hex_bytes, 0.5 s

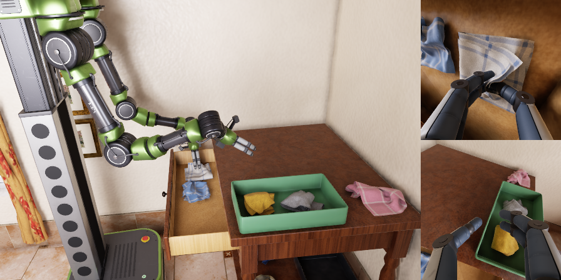R 113 565 1070, 74 64 21, 43 -21 -88, 30, tips 0 -24 146, 12 23 147, -12 23 147. L -122 890 1520, 12 90 -42, -13 43 89, 0, tips 0 4 145, 12 -2 146, -12 -5 147. Base. Camera 1542, -2 43 90, 100 5 0

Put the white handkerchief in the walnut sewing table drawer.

800800800800800800C2E80080080080080080080080080087A83E80E7877F97F3FFF80083F83B8007BF8268007BE820800800800
